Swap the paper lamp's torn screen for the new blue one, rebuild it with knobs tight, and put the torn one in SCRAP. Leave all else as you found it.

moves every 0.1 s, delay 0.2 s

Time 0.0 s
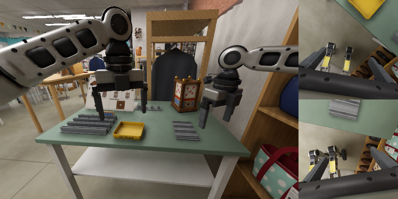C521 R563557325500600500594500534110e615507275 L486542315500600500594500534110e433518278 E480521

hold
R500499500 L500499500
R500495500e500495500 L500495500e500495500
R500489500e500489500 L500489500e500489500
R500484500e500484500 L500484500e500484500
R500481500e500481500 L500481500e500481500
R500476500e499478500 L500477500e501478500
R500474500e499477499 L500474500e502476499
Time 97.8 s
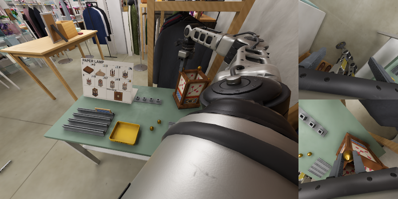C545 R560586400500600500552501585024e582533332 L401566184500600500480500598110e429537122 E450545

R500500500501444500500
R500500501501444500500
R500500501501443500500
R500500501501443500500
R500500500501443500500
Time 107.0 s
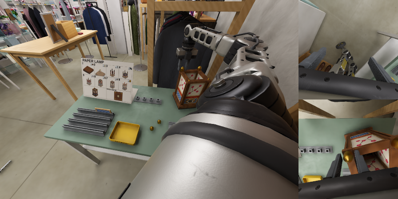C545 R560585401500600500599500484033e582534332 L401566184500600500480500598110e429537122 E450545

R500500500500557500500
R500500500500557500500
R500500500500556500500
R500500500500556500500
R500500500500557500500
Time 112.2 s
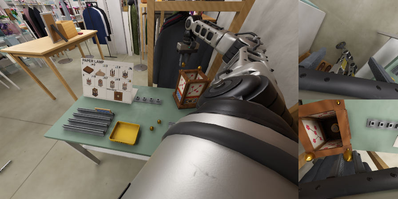C545 R557575398500600501400500491024e583531331 L401566184500600500480500598110e429537122 E450545

R467516451499537501500
R469529452499539501500
R471536455499539501500
R472541458499539501500
R474544461499538501500
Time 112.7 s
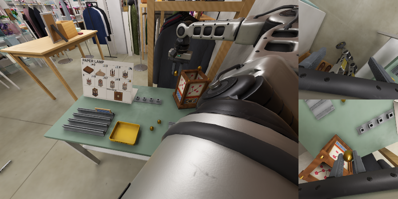C545 R541584374501600501416500554024e590516322 L401566184500600500480500598110e429537122 E450545

R477548465500538501500
R480551470500539500500
R484555477500539500500
R487558482500538500500
R490557485500535501500
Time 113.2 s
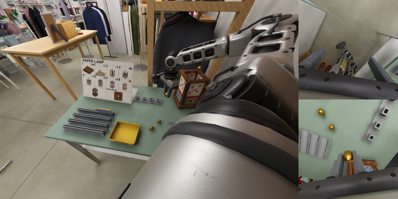C545 R530611357501600500471500596024e587524327 L401566184500600500480500598110e429537122 E450545

R492551488500531501500
R495539493500521500500
R498529496500511500500
R500523499
R500522499
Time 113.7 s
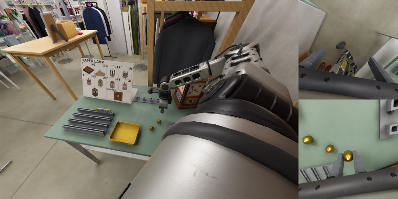C545 R526636351500600500517500599024e582540331 L401566184500600500480500598110e429537122 E450545

R500520500
R500518500
R500511500
R500504500
hold
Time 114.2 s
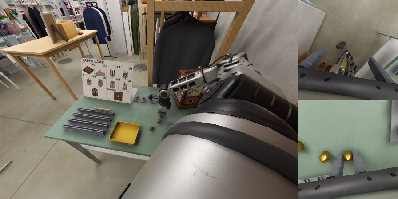C545 R526645351500600500518500598024e580547332 L401566184500600500480500598110e429537122 E450545

hold
R500501500500500500518
hold
hold
hold
R500491500
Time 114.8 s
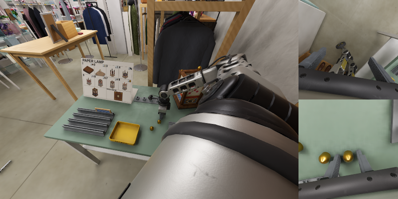C545 R526646351500600500518500598042e580547332 L401566184500600500480500598110e429537122 E450545

R500476500
R502463502500506500500
R504457504500516500500
R508455507500529500500
R511453510500542500500
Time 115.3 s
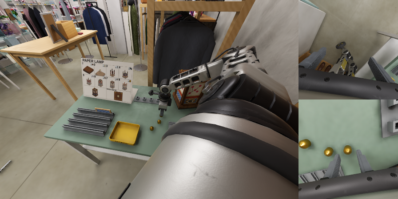C545 R527632352500600500528500596042e583537331 L401566184500600500480500598110e429537122 E450545

R513453511499550500500
R513453511499552500500e511470486
R515454511499552500500
R516455512500552500500
R517456514500552500500
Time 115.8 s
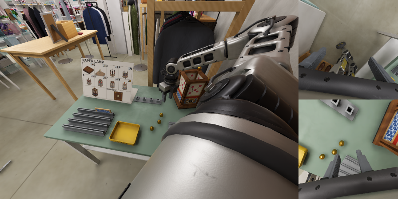C545 R534606358500600500592500539042e589518324 L401566184500600500480500598110e429537122 E450545

R518457516499552500500
R519459518499553500500
R521462518500553500500
R524468520500552499500
R527475523500552500500
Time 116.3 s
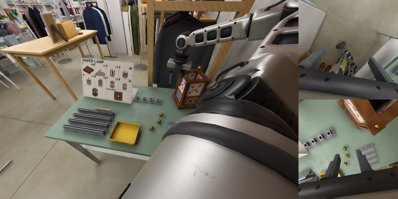C545 R544584366500600500584500445042e592507316 L401566184500600500480500598110e429537122 E450545

R531484526500552500500
R535492529500552500500
R538498531500552500500
R539501532500552499500
R539502532500552499500
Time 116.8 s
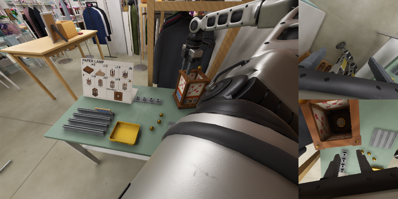C545 R563576382499600500492500400042e590504316 L401566184500600500480500598110e429537122 E450545

R538502532500552500500
R537502531501550500500
R535501530501547499500
R531501527500541499500
R523502519500531499500
